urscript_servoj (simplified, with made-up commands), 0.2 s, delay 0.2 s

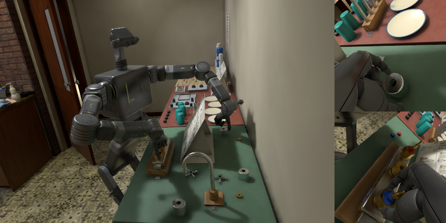R joints 82 51 -107 119 110 -53 -68, 275 -119 106, 0 0 -100, -53 85 0, 17, tips 11 26 124, 17 70 125, 6 45 63, -10 42 56, -22 41 51. L joints 90 37 -126 73 -84 93 10, 441 383 64, 9 17 -98, 88 -47 0, 40, tips 15 -9 124, 15 -85 125, 6 -44 74, -10 -40 66, -21 -39 60. Torso joints 374. Base. Camera 978 -911 747, -57 74 -36, 81 57 -11
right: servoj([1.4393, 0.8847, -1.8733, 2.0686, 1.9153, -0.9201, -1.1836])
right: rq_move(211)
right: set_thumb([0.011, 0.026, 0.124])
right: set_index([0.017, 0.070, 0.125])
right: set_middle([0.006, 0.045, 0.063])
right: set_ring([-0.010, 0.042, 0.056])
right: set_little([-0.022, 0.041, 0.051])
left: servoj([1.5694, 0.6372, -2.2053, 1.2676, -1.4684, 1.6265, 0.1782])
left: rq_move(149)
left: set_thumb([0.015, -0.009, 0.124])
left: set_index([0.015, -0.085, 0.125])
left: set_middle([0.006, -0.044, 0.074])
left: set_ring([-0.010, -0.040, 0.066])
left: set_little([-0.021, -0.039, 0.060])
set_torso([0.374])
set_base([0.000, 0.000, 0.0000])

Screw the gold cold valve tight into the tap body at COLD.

right: servoj([1.4612, 0.9833, -1.9498, 2.1864, 1.6917, -0.6921, -0.7671])
right: rq_move(252)
right: set_thumb([0.022, 0.054, 0.115])
right: set_index([0.019, 0.045, 0.117])
right: set_middle([0.006, 0.044, 0.063])
right: set_ring([-0.011, 0.043, 0.055])
right: set_little([-0.022, 0.042, 0.051])
left: servoj([1.5667, 0.6349, -2.2054, 1.2639, -1.4685, 1.6255, 0.1773])
left: rq_move(148)
left: set_middle([0.006, -0.043, 0.073])
set_base([0.000, 0.000, -0.0002])
